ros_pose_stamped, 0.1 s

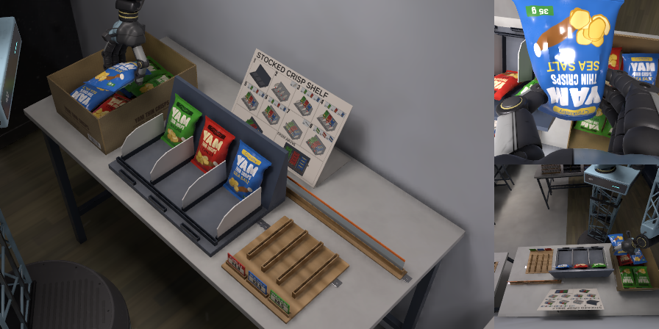R 428 388 238, -15 -28 -95, -65 75 -12, 76, tips 0 -53 176, 30 47 178, 0 47 178, -30 45 178. Base. Camera 553 -1256 1472, 11 69 -72, 99 -16 0
pose: {position: {x: 0.4277, y: 0.3879, z: 0.2375}, orientation: {x: 0.339, y: -0.927, z: 0.108, w: 0.119}}
gripper: {position: 0.0765}
thumb: {thumb_x: 0.0000, thumb_y: -0.0527, thumb_z: 0.1756}
index: {index_x: 0.0303, index_y: 0.0467, index_z: 0.1783}
middle: {middle_x: 0.0000, middle_y: 0.0470, middle_z: 0.1783}
ring: {ring_x: -0.0303, ring_y: 0.0454, ring_z: 0.1780}
base: {forward: 0.0000, left: 0.0000, turn_left: 0.000}

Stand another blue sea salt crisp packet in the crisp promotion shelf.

pose: {position: {x: 0.4528, y: 0.3431, z: 0.2502}, orientation: {x: 0.373, y: -0.916, z: 0.076, w: 0.126}}
gripper: {position: 0.0735}
thumb: {thumb_x: 0.0000, thumb_y: -0.0516, thumb_z: 0.1755}
index: {index_x: 0.0303, index_y: 0.0451, index_z: 0.1782}
middle: {middle_x: 0.0000, middle_y: 0.0457, middle_z: 0.1782}
ring: {ring_x: -0.0303, ring_y: 0.0445, ring_z: 0.1779}
base: {forward: -0.0002, left: 0.0000, turn_left: 0.000}
